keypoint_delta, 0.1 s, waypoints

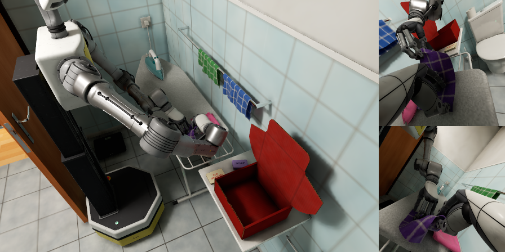R -12 866 864, -17 88 44, -34 -47 82, 0, tips 18 44 133, 25 58 135, 6 60 134, -11 55 132. L -110 956 930, 9 99 -5, -84 10 53, 39, tips 14 -23 134, 25 -78 135, 7 -78 136, -11 -79 132. Base. Camera 999, -4 70 71, 100 6 0

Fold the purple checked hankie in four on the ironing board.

R500499501500502499500502499t502516493i497490496m500496498r500500500 L500502500497502502504500497t500500500i500500500m500500500r500500500 B500501500
